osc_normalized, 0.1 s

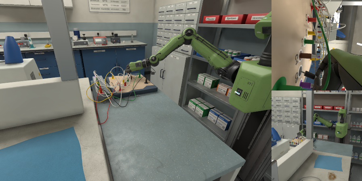R 650 -504 68, 48 -71 -52, 87 45 18, 0, tips 16 37 106, 19 52 108, 7 46 62, -10 43 56. Base. Camera 814 493 411, -20 -87 -45, -97 22 1

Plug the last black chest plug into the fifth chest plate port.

[-0.003, 0.008, 0.000, 0.000, 0.000, 0.000, 1.00, 0.004, 0.010, -0.005, 0.003, -0.012, -0.007, 0.000, 0.000, 0.000, 0.000, 0.000, 0.000, 0.000, 0.000, 0.000]
